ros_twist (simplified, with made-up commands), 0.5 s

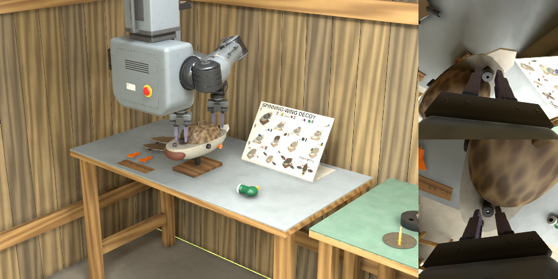R 259 116 977, 0 0 -100, 58 -82 0, 31. L 515 120 979, 0 0 -100, 59 -81 0, 32. Base. Camera -1675 -1798 1941, 70 63 -34, 67 -75 -1

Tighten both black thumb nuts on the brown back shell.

right_twist: {linear: {x: -0.001, y: 0.001, z: 0.000}, angular: {x: 0.00, y: 0.00, z: -0.12}}
right_gripper: {position: 0.000}
left_twist: {linear: {x: 0.000, y: 0.000, z: 0.000}, angular: {x: 0.00, y: 0.00, z: -0.12}}
left_gripper: {position: 0.000}
cmd_vel: {linear: {x: 0.000, y: 0.000}, angular: {z: 0.000}}
